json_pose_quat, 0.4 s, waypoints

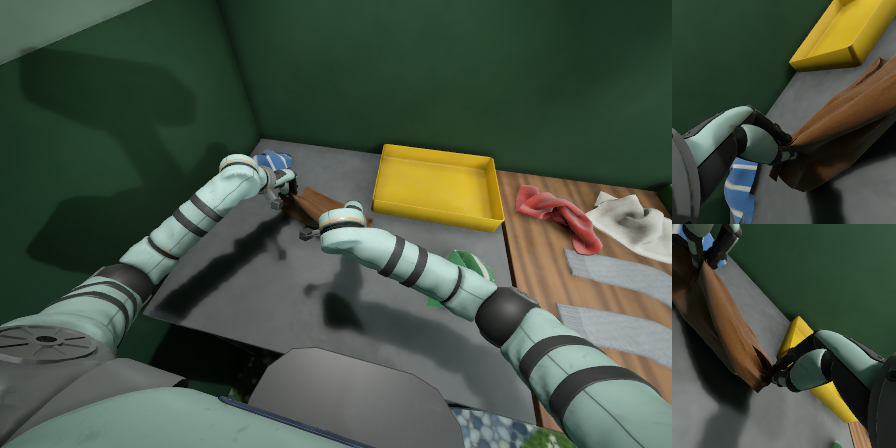R 468 82 883, 17 0 -99, 98 -4 17, 0, tips 12 33 104, 18 43 106, 4 32 102. L 541 268 873, 13 -3 -99, -96 26 -14, 0, tips 13 -33 105, 19 -42 106, 3 -39 104. Base. Head 14 49. Camera 122 21 1382, 56 16 -81, 25 -97 -2
{"right": {"position": [0.468, 0.082, 0.883], "rotation": [0.061, 0.717, 0.692, 0.060], "gripper": 0.000, "thumb": [0.012, 0.033, 0.104], "index": [0.018, 0.043, 0.106], "middle": [0.004, 0.032, 0.102]}, "left": {"position": [0.541, 0.268, 0.873], "rotation": [0.042, -0.607, 0.792, -0.054], "gripper": 0.000, "thumb": [0.013, -0.033, 0.105], "index": [0.019, -0.042, 0.106], "middle": [0.003, -0.039, 0.104]}, "base": [0.000, 0.000, 0.000], "head": [0.250, 0.848]}

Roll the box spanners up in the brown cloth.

{"right": {"position": [0.441, 0.093, 0.880], "thumb": [0.017, 0.066, 0.085], "index": [0.015, 0.018, 0.092], "middle": [0.005, 0.027, 0.099]}, "left": {"position": [0.518, 0.277, 0.870], "thumb": [0.018, -0.070, 0.084], "index": [0.014, -0.018, 0.092], "middle": [0.005, -0.031, 0.099]}, "head": [0.248, 0.848]}
